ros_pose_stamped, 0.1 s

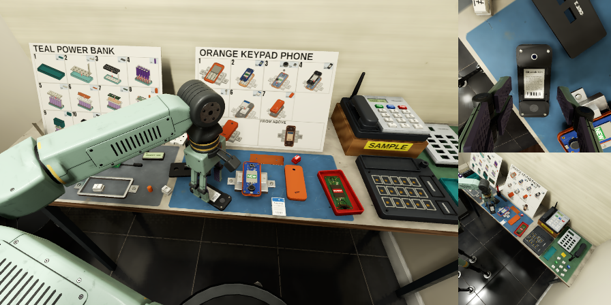R 584 78 847, 0 -1 -100, 86 -52 0, 57. Base. Head 4 45. Camera 237 5 1319, 70 5 -71, 6 -100 0
pose: {position: {x: 0.5836, y: 0.0782, z: 0.8469}, orientation: {x: 0.870, y: 0.492, z: -0.001, w: 0.003}}
gripper: {position: 0.0573}
base: {forward: 0.0000, left: 0.0000, turn_left: 0.000}
head: {pan: 0.065, tilt: 0.790}

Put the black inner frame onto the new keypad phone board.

pose: {position: {x: 0.5833, y: 0.0780, z: 0.8437}, orientation: {x: 0.872, y: 0.490, z: 0.000, w: 0.003}}
base: {forward: 0.0000, left: -0.0002, turn_left: 0.000}
